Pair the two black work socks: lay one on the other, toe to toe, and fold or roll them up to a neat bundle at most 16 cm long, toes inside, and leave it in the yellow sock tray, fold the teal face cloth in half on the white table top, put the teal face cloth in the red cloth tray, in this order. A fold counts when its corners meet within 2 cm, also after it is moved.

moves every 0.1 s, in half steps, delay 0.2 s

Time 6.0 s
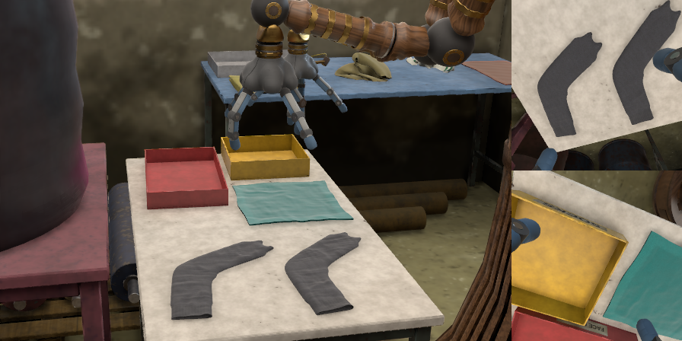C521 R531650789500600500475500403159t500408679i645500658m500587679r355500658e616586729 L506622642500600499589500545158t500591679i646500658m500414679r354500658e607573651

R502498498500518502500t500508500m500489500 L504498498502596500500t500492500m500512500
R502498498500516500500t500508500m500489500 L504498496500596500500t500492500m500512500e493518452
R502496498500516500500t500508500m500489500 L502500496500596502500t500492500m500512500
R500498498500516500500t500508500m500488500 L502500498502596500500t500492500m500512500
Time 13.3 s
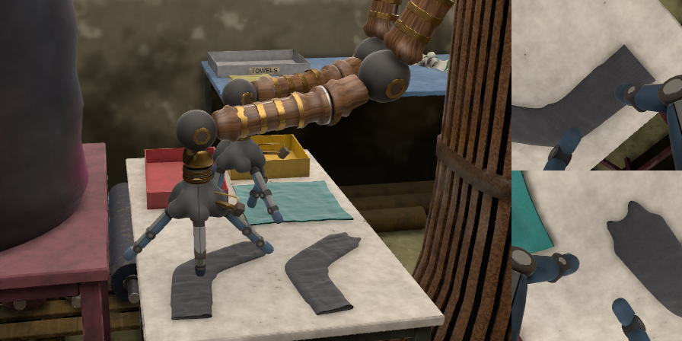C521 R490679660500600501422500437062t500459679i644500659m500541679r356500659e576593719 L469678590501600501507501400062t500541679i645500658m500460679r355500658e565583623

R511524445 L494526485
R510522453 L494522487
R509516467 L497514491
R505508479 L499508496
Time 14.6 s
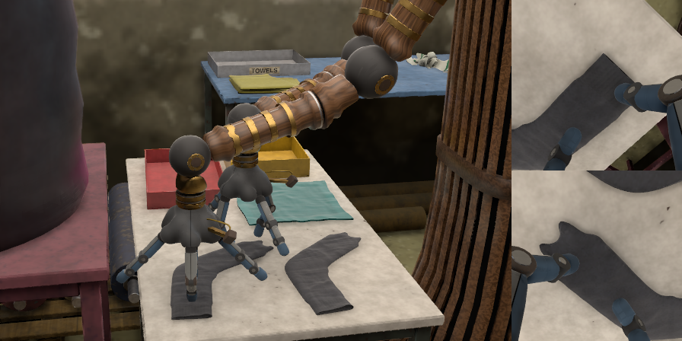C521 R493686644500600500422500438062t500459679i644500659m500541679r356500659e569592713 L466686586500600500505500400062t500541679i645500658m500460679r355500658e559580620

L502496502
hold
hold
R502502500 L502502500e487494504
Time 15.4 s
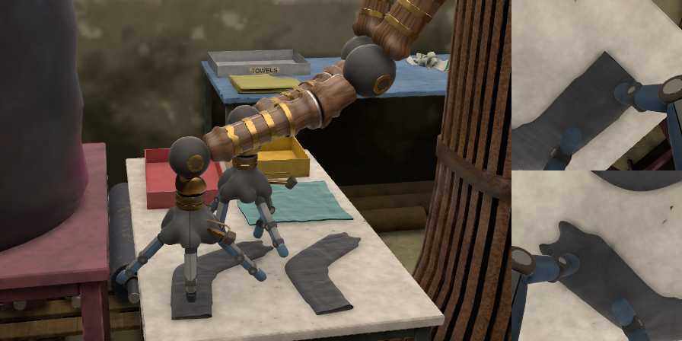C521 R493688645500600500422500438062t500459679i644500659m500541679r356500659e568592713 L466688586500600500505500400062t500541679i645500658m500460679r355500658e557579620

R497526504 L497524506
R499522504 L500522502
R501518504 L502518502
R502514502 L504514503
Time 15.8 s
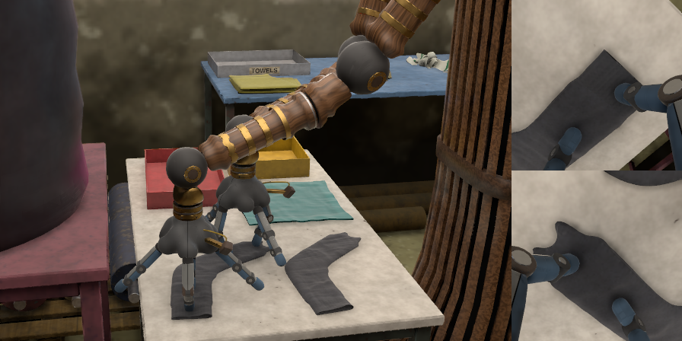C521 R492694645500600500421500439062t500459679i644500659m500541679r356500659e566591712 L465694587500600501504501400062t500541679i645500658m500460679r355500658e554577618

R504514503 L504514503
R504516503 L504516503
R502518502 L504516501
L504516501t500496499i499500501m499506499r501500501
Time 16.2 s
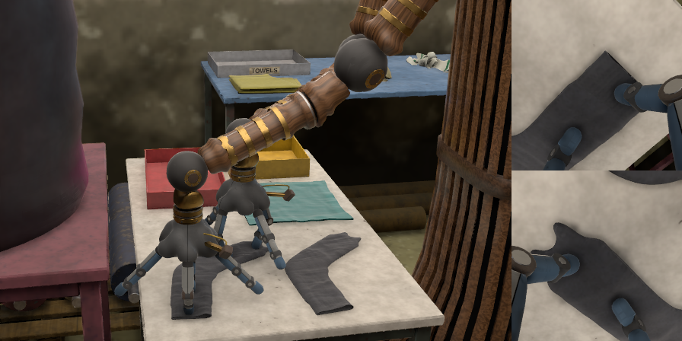C521 R492695646500600500421500439061t500460678i644500659m500540678r356500659e565590711 L465695587500600500504500400061t500541678i645500658m501460678r355500658e552576617

Ri502500498r498500498 Lt500491497i495500504m499513496r505500504
Rt500505499i500500499m500494499r500500499 Lt500487495i491500507m499519493r509500507
Rt500509497i497500503m500488496r504500503 Lt500491497i491500507m500514495r509500507
Rt500513495i493500505m500483494r507500505 Lt500498501i492500506m500504500r508500506
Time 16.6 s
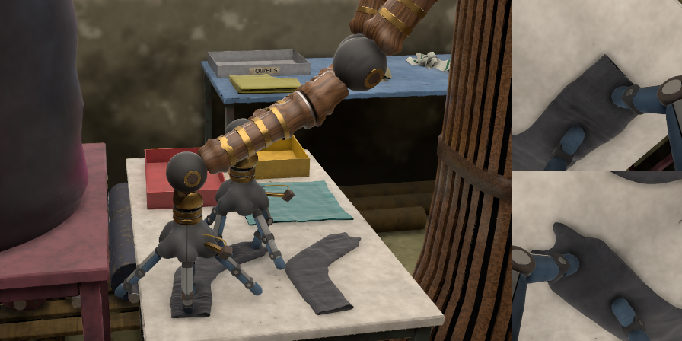C521 R491695645500600501421501439060t500460678i643500660m500539677r357500660e564590711 L464696587500600500504500400041t500532674i640500662m500471674r360500662e551576617

Rt500508497i492500506m499488496r507500505 Lt500504504i492500506m500497503r508500506
R506508503t500501501i492500506m499497500r505500503 L506504503i492500505m500494504r508500505
R504504503t500496504i492500505m499503503r502500501 L506502503t500506504i493500505m499494503r508500505
R502500500i492500505r499500499 L506502503t500506504i498500501m499494503r503500501
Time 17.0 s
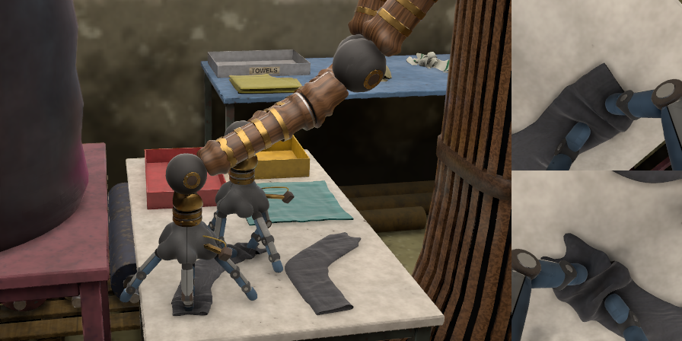C521 R492696645500600500421500439034t500473673i633500668m500526673r373500672e565591711 L464696587500600500504500400034t500528674i629500670m501474674r371500670e552576617

R500500500m500505503r495500497 L505500505t500508504i513500491m499491504r487500491
R500500500t500502500i496500502m500495498r492500495 L505500507t500507504i514500490r484500489
R498502498t500508498i496500502m500487495r493500495 L505502507t500508504i516500488m500492504r483500488
R496502497t500517492i496500502m500475487 L505504507t500505503m500496502
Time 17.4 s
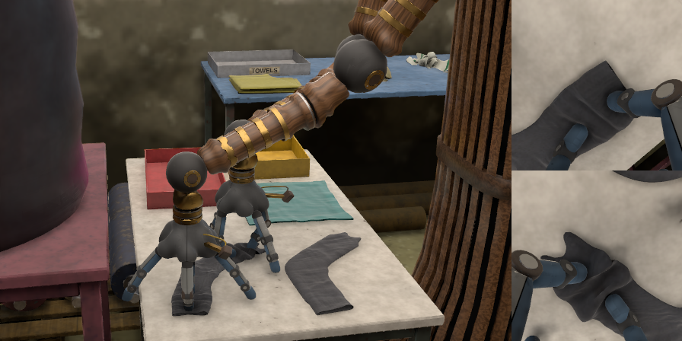C521 R491695645500600500421500439037t500471675i627500672m500528675r372500672e565591711 L464695588500600500504500400042t500531676i638500665m500469677r362500665e553577618

R495500495t500521488i495500503m500470481r499500499 L505504509t500492497i502500498m500515494r498500498
R495500495t500518490i494500503m500476485r499500499 L505504509t500479490i497500502m500531483r504500503
R496498497t500510496m500488494 L505506509t500472484i493500506m500539474r508500507
R496498497t500510495i496500502m500487493 L503500509t500479488i493500506m500529481r508500506
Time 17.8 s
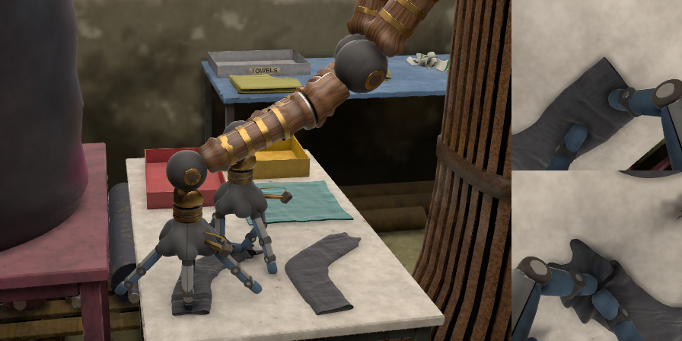C521 R490696644500600500421500439000t500488669i620500675m500506665r374500673e563590710 L465696590500600500504500400012t500519671i639500664m500487668r360500663e553577618

R496498497t500514493i497500501m500484491r496500498 L503496509t500489495i494500504m500514493r506500505
R498498498t500517492i497500501m500482491 L503496509i495500503r505500504
R497498495t500514495i497500501m500488496r497500498 L503498509t500487493i495500503m500516491r507500504
R495500495t500514495m500489497 L503498509t500481490i493500504m500519489r505500503
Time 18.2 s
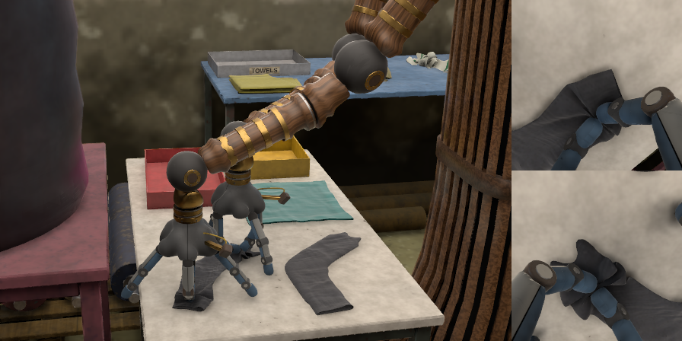C521 R489696643500600500421500439000t500487673i616500677m500505667r373500672e562590709 L465696591500600500504500400000t500514672i631500669m500496665r367500668e553577619

R494500497t500511496m500493499r501500501 L503498509t500480490i492500504m500520489r502500501
R496502497t500509497m500495500 L503498509t500477487i493500504m500522486
R496504497t500507498m500498502r501500500 L503500509t500476487i494500503m500523486
R496506497t500512494i502500499m500490496r499500499 L503502509t500474485i494500503m500525483
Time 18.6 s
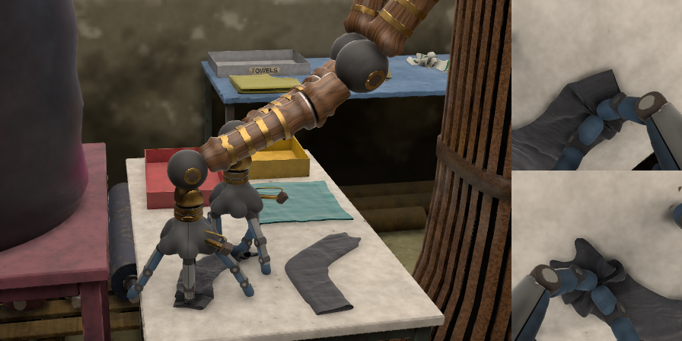C521 R487695642500600500421500439000t500487677i615500677m500506671r372500672e561589708 L465695593500600500504500400000t500514675i623500674m500497669r377500675e554577620

R498508498t500514492i501500500m500488493 L503502509t500476485m500524484
R498508498t500523485i503500499m500476482r494500496 Lt500472481i496500502m500529477
Rt500528480i501500500m500469474 L503506505t500471480i497500501m500531475
R498502500 L503500505t500471479m500531474
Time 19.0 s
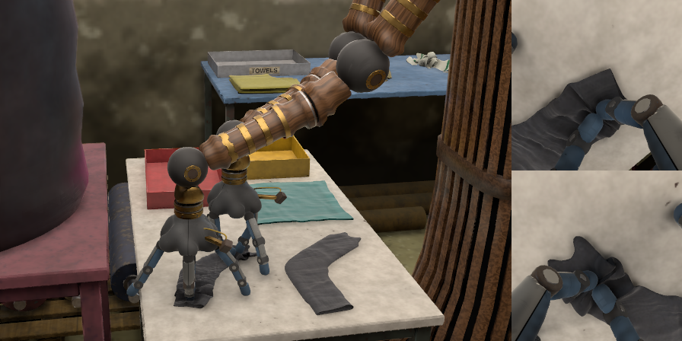C521 R487695642500600500421500439000t500488677i617500677m500506673r376500674e559588707 L464695594500600500504500400000t500513678i618500676m500496673r376500674e554577620

R498492500t500527480i499500500r496500497 L503492507
R498476498i498500500 L503476505
R500460498m500468473 L503460505
R502452500r495500497 L505450505e511504518
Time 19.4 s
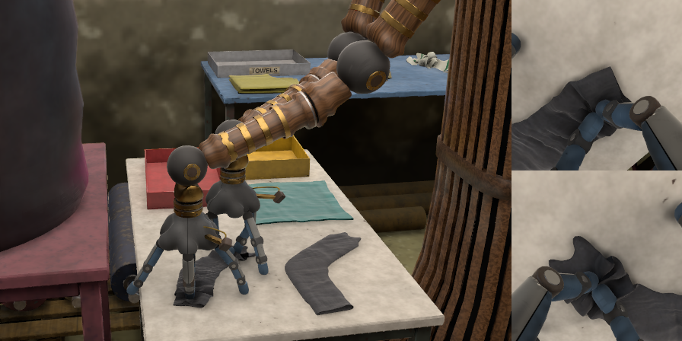C521 R486691641500600500421500439000t500489677i616500677m500506673r376500674e560589707 L464692595500600500504500400000t500512678i615500677m500497673r376500674e556579622

R502448500 L505446505
R500454500 L503454505
R498468500 L500468502
R498484500 L500484500
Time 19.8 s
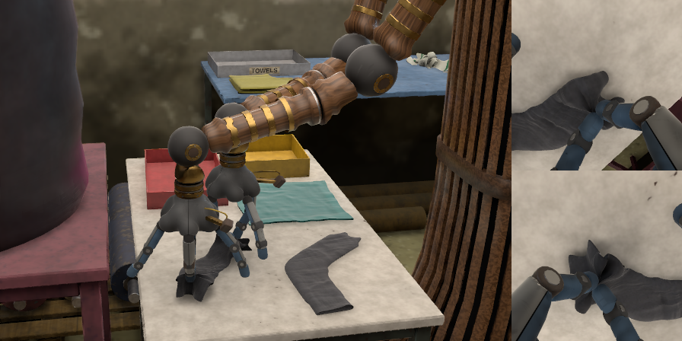C521 R486681641500600500421500439000t500489677i615500677m500506673r371500671e562590709 L465681596500600500504500400000t500512678i615500677m500497673r376500674e561581625

R500494500
L502498502
hold
hold
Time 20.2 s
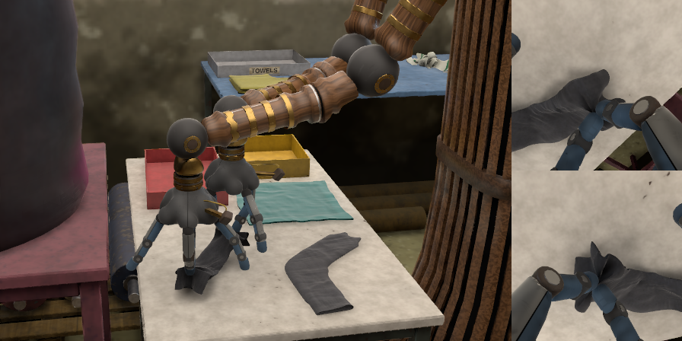C521 R485680641500600500421500439000t500489677i615500677m500506673r371500671e562590709 L464680596500600501504501400000t500512678i615500677m500497673r376500674e561581625

hold
L502498500
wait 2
R514492502 L514492502
R527482506502500498500 L530482503498500500500
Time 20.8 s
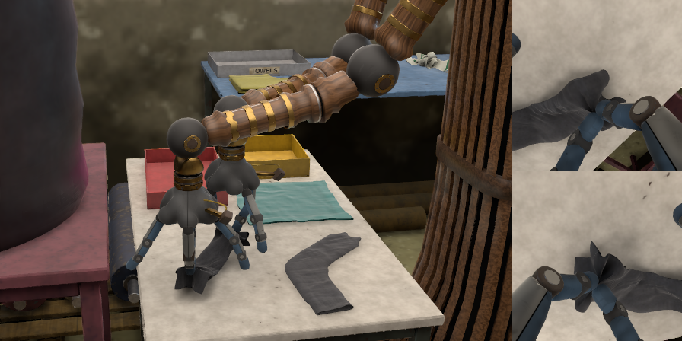C521 R485680641500600500421500439000t500489677i615500677m500506673r371500671e562590709 L464680596500600500504500400000t500512678i615500677m500497673r376500674e561581625

R547472510 L556470505496500499500
R565462512503500496500 L574462508494500501500
R576462516505498495500 L586462508494498501500
R578466519505496495500 L590468508496496499500
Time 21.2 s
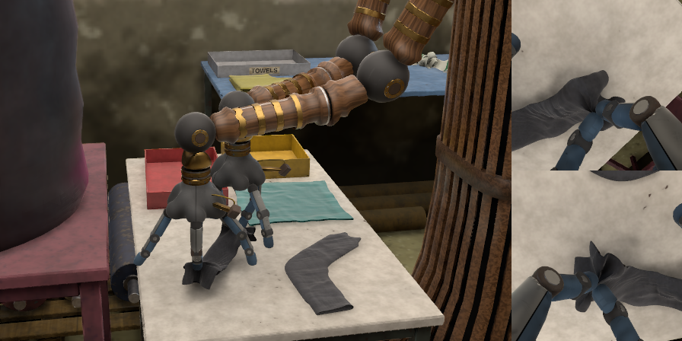C521 R492675642501600501421501439000t500489677i615500677m500506673r371500671e569592713 L472675596500600498504498400000t500512678i615500677m500497673r376500674e575587625

R579480523503492496500 L593482511496492497500
R579494527503488496500 L595494513497488495500
R582504531505484495500 L597502514499484496500
R584506534505482495500 L597508514498482498500
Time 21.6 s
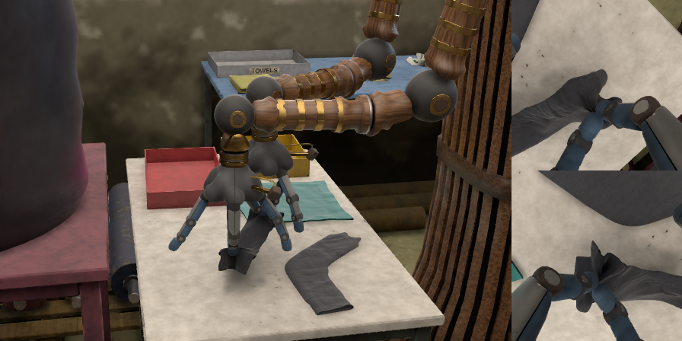C521 R510669646503600503424505435000t500489677i615500677m500506673r371500671e582595720 L492669598500600493509493401000t500512678i615500677m500497673r376500674e599594614

R584508532503484496500 L597512514498484498500e583498412
R580512529502484498500 L595514511498484498500
R573522524502488498500 L584520505500486498500
R566530519502492498500 L573530500500490498500
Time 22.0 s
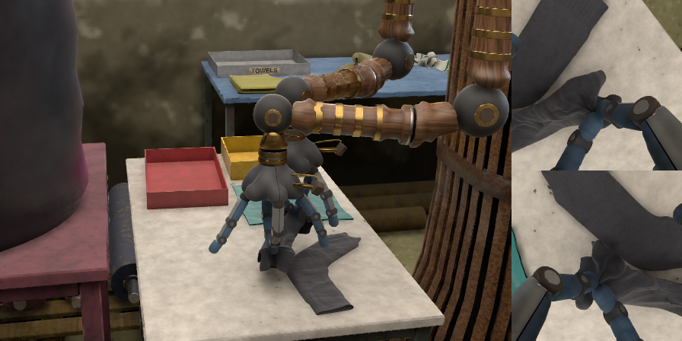C521 R528671653505600506433508426000t500489677i615500677m500506673r371500671e596595727 L513671601501600491521491403000t500512678i615500677m500497673r376500674e618594594

R557540511502496498500 L560542493
R550546504 L549548488
R542546501 L538548488502500498500
R533544497498500500500 L532544493504500501500
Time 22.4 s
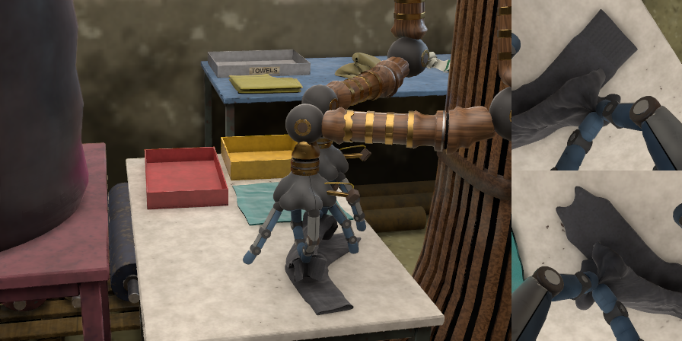C521 R542678656506600508437510423000t500489677i615500677m500506673r371500671e602595732 L528678600502599490527490404000t500512678i615500677m500497673r376500674e627592585

R519540493496500501500 L524540502504500501500
R510536489495500503500 L517536507504500501500
R504532488493500505500 L511532510508500501500
R503530492493500507500t500526481m500470475 L507528507510500504500t500473480m500528477
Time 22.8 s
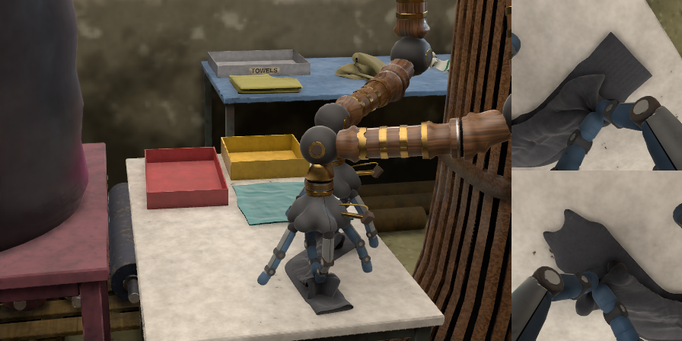C521 R547689654505600507437508423000t500489677i615500677m500506673r371500671e603595732 L534689599502600493527492404000t500512678i615500677m500497673r376500674e630591583

R504524499493500507500t500524483m500472478 L504522503510500504500t500478485i499500500m500521484r495500497
R504516503493500505500t500523484m500474480 L504516499508500503500t500481487m500518487
R503508505493500503500t500516489i508500497m500482487r496500497 L503508496t500487491i508500496m500510493r491500494
R505504507t500504497i520500490m500498499r490500493 L503506494502500500500t500496497i521500489m500498501r486500489
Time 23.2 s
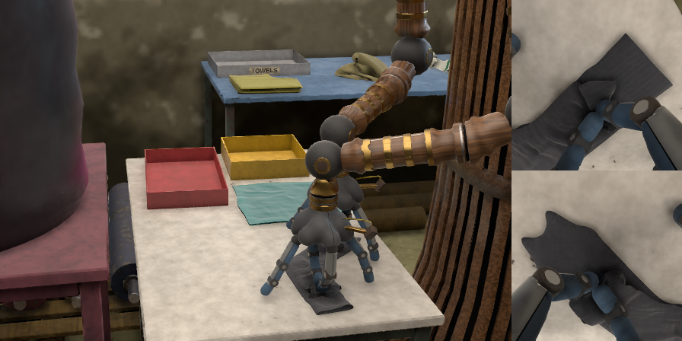C521 R548694653501600502437502423000t500489677i615500677m500506673r371500671e605594733 L535694600500600499527499404000t500512678i615500677m500497673r375500674e632590583

R507502507t500489501i524500486m499515505r491500493 L505508493t500508500i525500486m500482505r489500491
R507502509t500493502i518500488m499512506r484500487 L506506491t500506502i520500487m500486506r490500492
R509502509t500488502i511500491m499520507 L506504491t500514504i513500490m500479507
R508502511t500492502i508500493m500518507 L506502491t500511503m499483506r493500495
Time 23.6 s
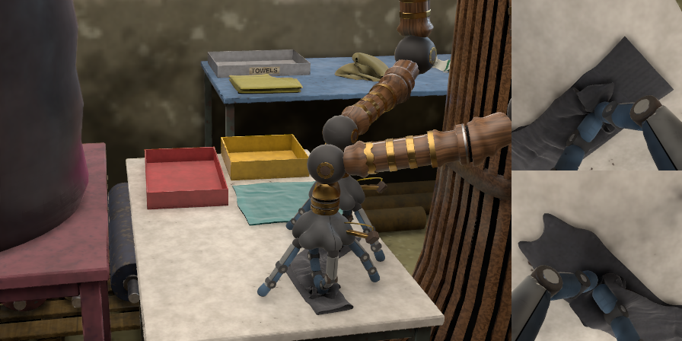C521 R548695654500600500437500422005t500485677i635500666m500509674r366500667e607594735 L535695599500600500527500404002t500512676i636500666m500491674r367500668e632590582

R508504511t500486501m500525506r495500496 L506502491t500517503m499477506r493500495
R506504511t500492501m500521506r497500497 L506502491t500512503i503500497m499481506
R506504511t500487501m500527506r499500499 L504504490t500516502m500478504r495500496
R507504509t500491501m500525506 L504504490t500513502m500481504r494500494
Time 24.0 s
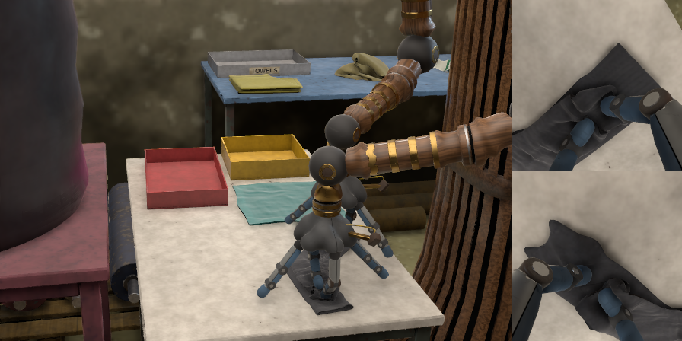C521 R550694656500600500437500422029t500472678i645500658m500521676r355500658e609594736 L536694597500600500527500404031t500526678i645500659m500475678r360500663e633590582

R509504509t500485500m500530505 L504504490t500518501i503500497m500477503
R507506509t500489500m500527505 L504504490m500479503
R507506509t500486500m500530504 L506504491t500520501m500474502r495500496
R507506509t500489500m500529503 L506502491t500520503m500475503r495500496
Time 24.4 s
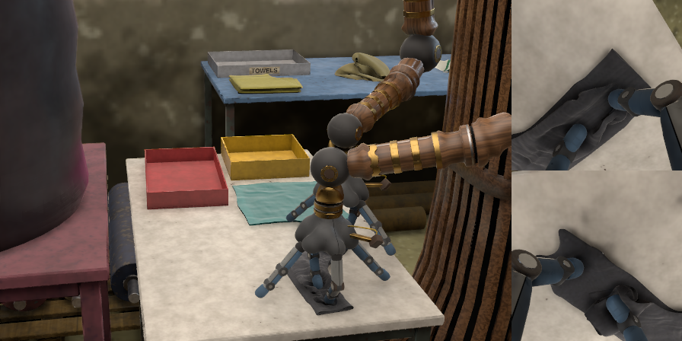C521 R551694657500600500437499422055t500461679i645500658m500535677r354500658e611593738 L536695595500600501527501404047t500534677i643500660m500467677r359500662e634590581

R509506509t500497500m500526503 L504502490t500518502m500474502e500498490
R509506509m500511502 L504504490t500511501m500478501r497500497
R507506509t500512497i497500503m500484497r503500502 L503504492m500483501
R505506507t500501500i501500500m500498501r500500499 L503502492t500503500i502500498m500493501
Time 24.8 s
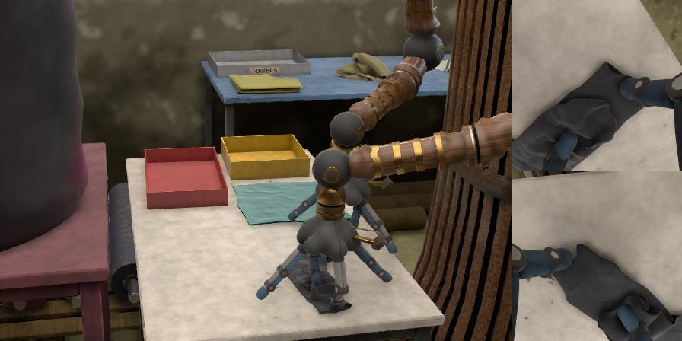C521 R553694659499600499437499422085t500450679i645500658m500555678r354500658e614593739 L537694593500600501527501404086t500553678i643500660m500447678r355500659e634589579

R505500507m500497501r499500499 L503496494t500485496i499500500m500521496r504500503
R507490507t500498501m500501501 L503488496t500495500i503500497m500504501r499500500
R507478507t500507498i498500502m500491498r502500503 L502474500t500497501m500508501
R505464507t500500501i501500499m500499501r500500501 L501462504t500499502m500501502
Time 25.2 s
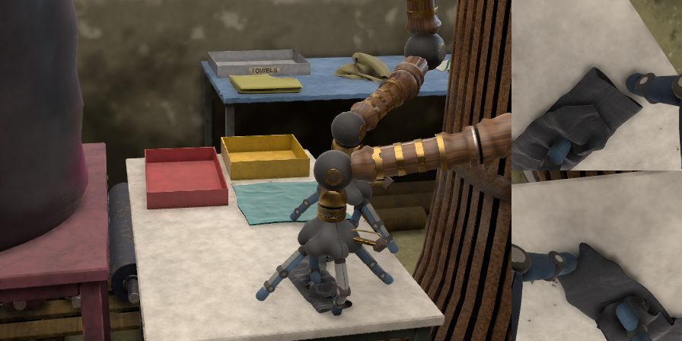C521 R554693660499600499437499422077t500454678i645500658m500550678r354500657e614592740 L537694591500600501527501404078t500548677i640500663m500450677r357500660e635589579

R505452507t500498501m500498501 L498450514
R503444509t500504499i500500499m500493499r501500500 L496444526500502500500t500495500m500505500
R499444518500498500500t500501500i502500498m500499500r499500499 L500448540500508500500t500496500m500505500
R495450532t500503501i502500498m500496501 L504456553500516500500t500495498i503500497m500507498r501500501
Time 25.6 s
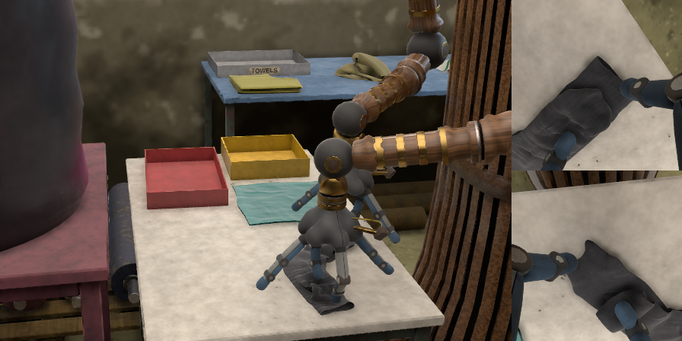C521 R554683662500600500437500423070t500456678i644500660m500546678r355500659e617592742 L537683594500600500527500404076t500547679i642500661m500451679r354500658e637588577

R488458549502496500500t500501500m500498500 L512468567500524500500t500485495i499500500m500521493r506500505
R484464560502494500500t500510496i500500499m500484494r506500505 L519478572500532498500t500498499i503500497m500503499r499500500
R481468566500494500500t500503500i503500497m500497500r499500500 L523484574500536498500t500493498i502500498m500510497r504500503
R481470568500496500500t500502500i503500497m500496499r501500501 L524486577500536500500t500508503i505500496m500490504r497500497e486496484
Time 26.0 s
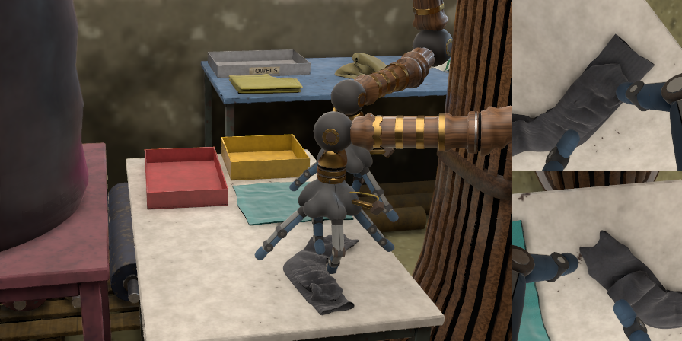C521 R552674669500600500439500421063t500459678i643500661m500542678r354500658e623590746 L538676605499600500513500401054t500537676i640500663m500464675r357500660e637587576

R479470566502496500500t500509497i502500498m500487495r504500503 L524486577500536500500i505500496
R479470566502496500500t500501501i506500495m500500502r498500498 L523488574500536500500
R479474568500496500500t500500502m500502503 L522492576502534500500t500503501i504500496
R479478570500496500500t500499501i505500495m500501502r498500498 L524500577502532498500
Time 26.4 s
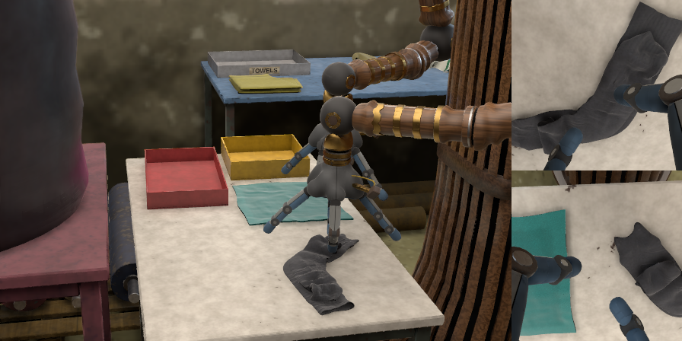C521 R548667684500600500442500418042t500468676i640500663m500530674r358500661e628587751 L543673622500600500484500401066t500543678i643500661m500458678r355500658e634587573

R478482571t500512495i499500501m500483492r505500504 L526508579500530498500i502500498
R481488568t500502499i502500498m500497499r499500500 L524514577500526500500i505500496
R489494541t500506498i501500499m500491497r503500503 L517510547500516500500i505500496
R498498514t500492504i505500496m500512506r496500497 Li503500497
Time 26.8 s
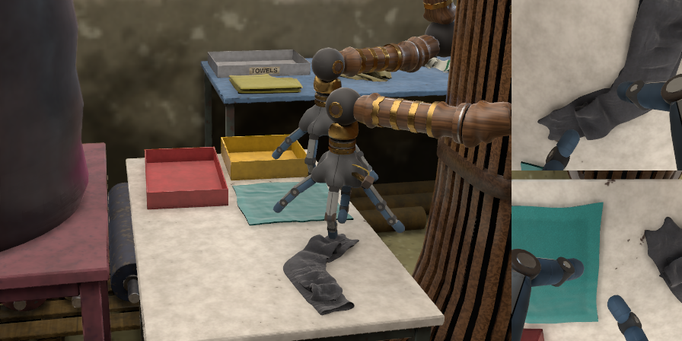C521 R542663701500600499444499417031t500473675i641500662m500523673r358500660e631585754 L549675641500600500459500409069t500545679i643500660m500456679r354500657e629589576

Ri505500496m500509504 L502500500
Li501500499
Rt500498501i502500498
hold
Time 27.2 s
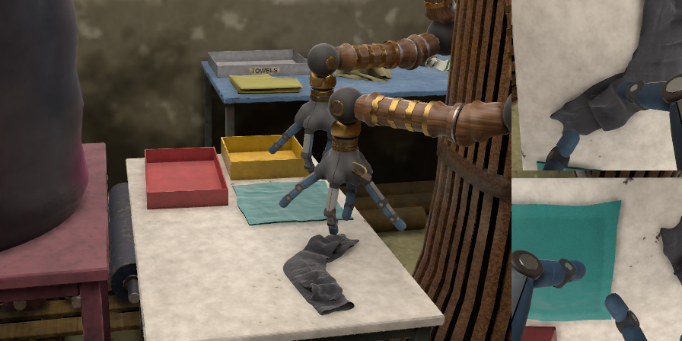C521 R542662703500600500444500417046t500466678i645500658m500532678r354500658e632585754 L550675643500600500457500410069t500545679i643500660m500456679r354500657e628589577

hold
L500500500i502500498
hold
Ri503500497 L502500498
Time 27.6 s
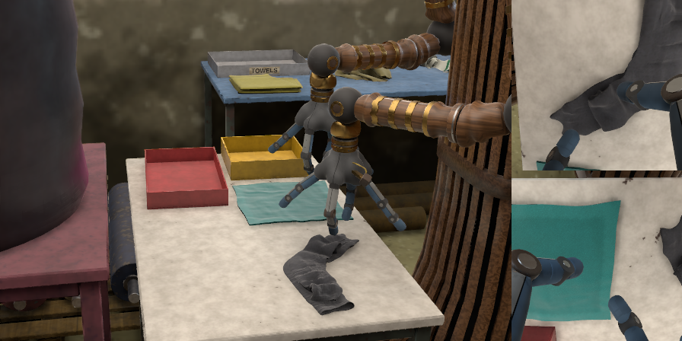C521 R542662703500600500444500417049t500465679i644500659m500534678r354500657e632585754 L549675643500600500457500410069t500545679i645500659m500456679r354500657e628589577

hold
hold
R491496531 L512508536500512500500
R482492562 L523518573500524500500
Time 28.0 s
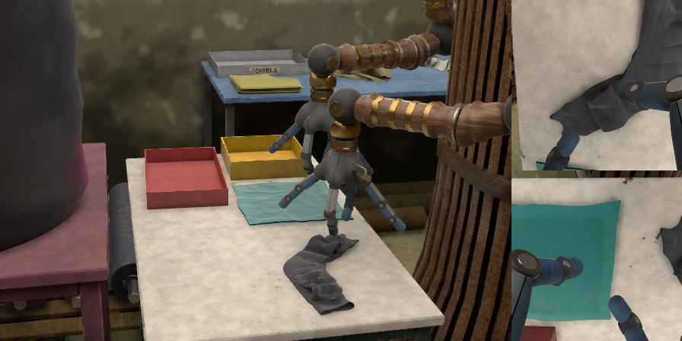C521 R542662702500600500444500417049t500465679i644500660m500534678r354500657e632585754 L549675642500600500457500410069t500545679i644500659m500456679r354500657e628589577

R480490572 L525520583500526502500
R481490568 L522518576500524502500
R484492550 L517512555500518500500
R491494529 L513508534502512500500
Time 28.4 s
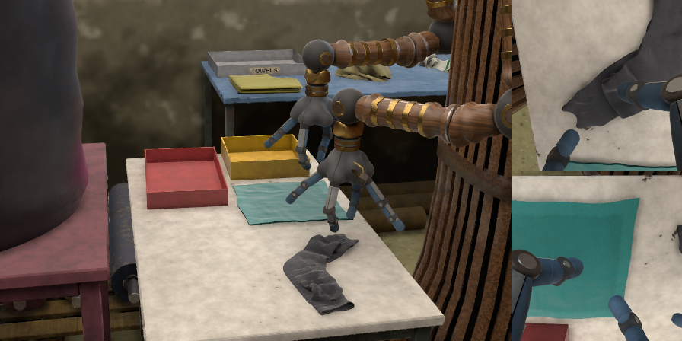C521 R537661717500600499444500417049t500465679i644500660m500534678r354500657e633584756 L554680658500600500441500419069t500545679i644500659m500456679r354500657e623591583

R496496512 L506504513e490500500
hold
R502500498 L502498498
hold
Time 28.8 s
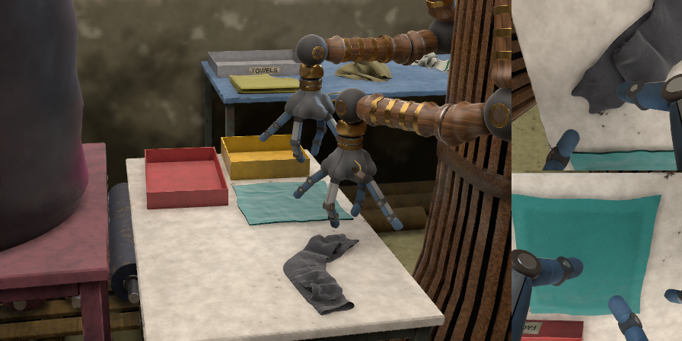C521 R536660721500600499444500417049t500465679i644500660m500534678r354500657e633583756 L555681663500600500437500422069t500545679i644500659m500456679r354500657e621592584

hold
hold
R504500490 L498498488500496500500
R506504477t500498500m500502500 L495496471500490500500t500499500i502500498m500501500
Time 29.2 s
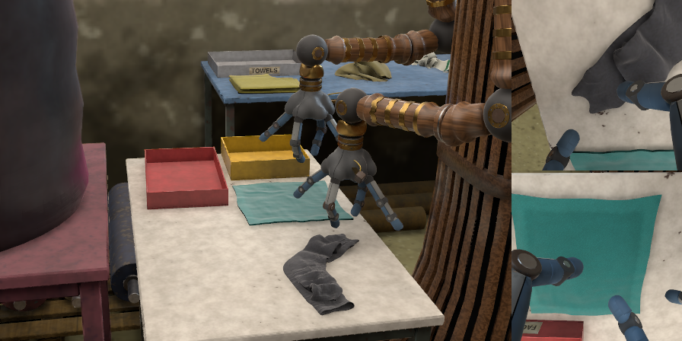C521 R536660721500600500444500417049t500465679i644500660m500534678r354500657e633583756 L556681663500600500437500422069t500545679i644500659m500456679r354500657e621592584

R510508461502502500500 L490492450500480500500t500496499i501500499m500506499r501500502
R514510448t500497500m500503500 L483488430500472500500t500498500i502500498m500502500r499500500
R516512438500502502500m500503500 L480486420500468500500t500495499i501500499m500507498r502500502
R517514434t500498500m500503500 L479486416500466500500t500499501i503500497m500500501r501500500
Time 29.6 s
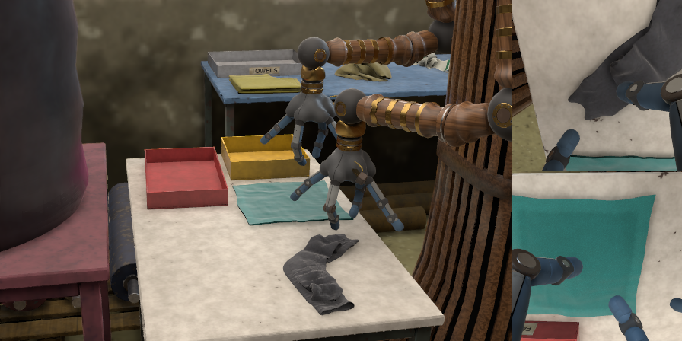C521 R537662715500600500443500418052t500463679i644500660m500536679r354500657e632584755 L553679655500600500446500416065t500542678i643500660m500458678r354500657e625590580

R519514434500504500500t500498500m500503500 L477484415500466500500t500497499i502500498m500505499r501500501
R517514434t500497500m500503500 L477486413498466500500t500501501i503500497m500498501r497500497
R517518432498502500500t500498500 L479490418498466500500i505500496r495500496e521492483
R520522426498502500500 L479496416500466500500
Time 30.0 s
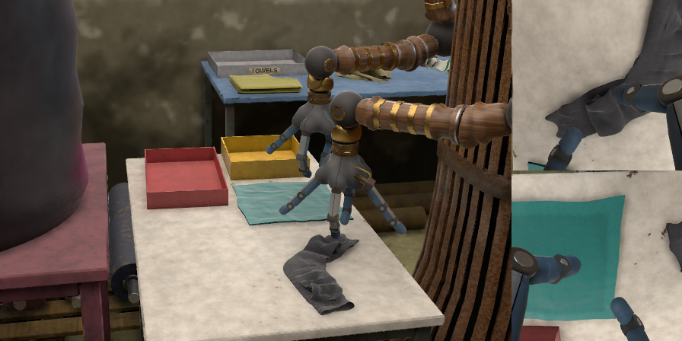C521 R541665698499600501441500419059t500460679i644500660m500539679r354500657e629586752 L548676634500600501473501404058t500540678i642500661m500462678r357500661e632588575

R519526418498504500500 L479504418500468500500i504500496
R520530414 L478510420498468500500i501500499
R522532412500504500500 L480514422498468500500
R524534411 L480514424500468502500
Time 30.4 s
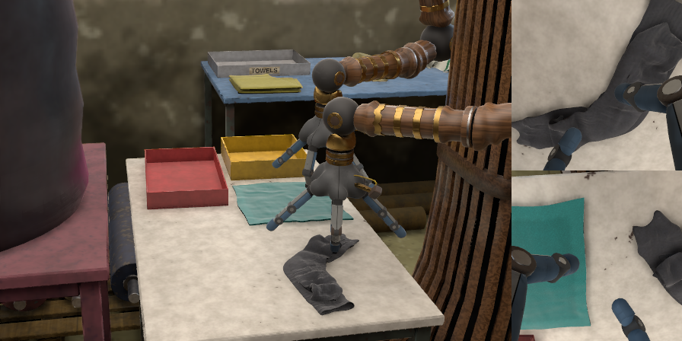C521 R544670683500600500439500421062t500459679i644500660m500541679r354500657e624589747 L543676618500600501495501400062t500541679i646500657m500459679r354500658e636587574

R521532416498502500500 L479514426500470502500
R518528424498502500500 L482512434498474502500
R515520444498502500500 L489508454498480500500
R510512465 L495504471498488500500
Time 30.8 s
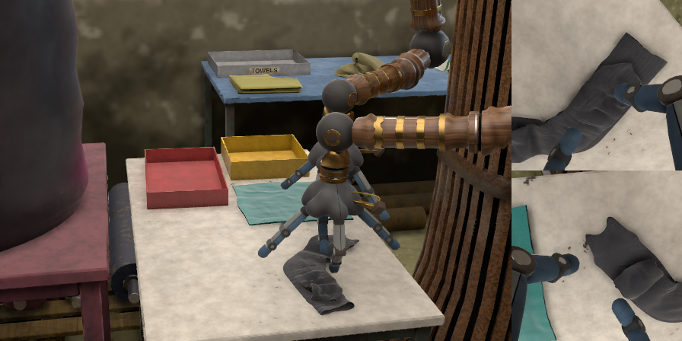C521 R549679661500600501437501422062t500459679i644500660m500541679r354500657e615592740 L538680599500600501521501402062t500541679i646500657m500459679r354500657e637588577

R506506485 L498502488498494502500
hold
hold
L502498502500500500500
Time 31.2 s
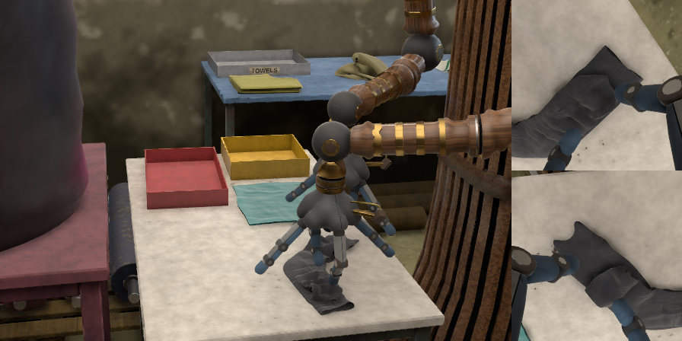C521 R550681656500600501437501422062t500459679i644500660m500541679r354500657e612593738 L537681595500600500527500404062t500541679i646500657m500459679r354500657e637588578

hold
Rt500501500i502500498
R501498508i503500497m500499500 L501506506
R500498514500498500500t500503500i502500498m500498500 L500514514498500500500
